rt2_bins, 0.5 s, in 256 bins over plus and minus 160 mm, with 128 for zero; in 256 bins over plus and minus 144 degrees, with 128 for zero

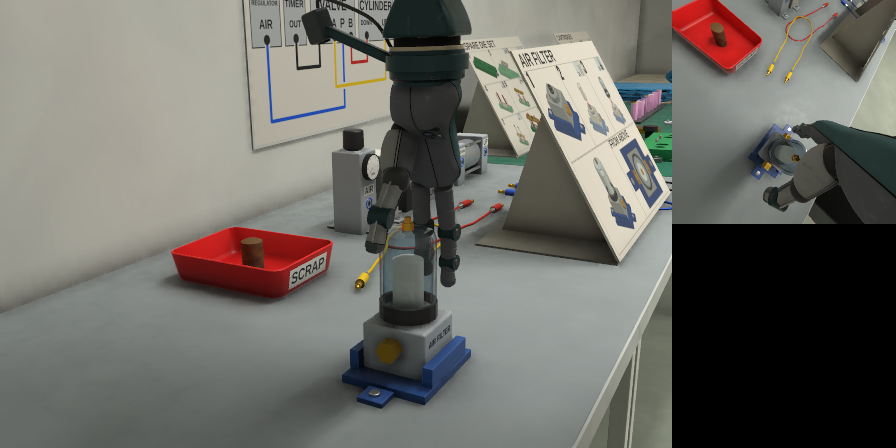R 330 126 123, -9 59 -80, 11 -79 -60, 96, tips 13 21 126, 25 133 108, 4 143 112. Camera -24 538 297, 69 -68 -27, -71 -70 -3

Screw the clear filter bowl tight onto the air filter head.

0 110 111 128 128 128 183 0 127 121 128 128 128 128 128 128 128
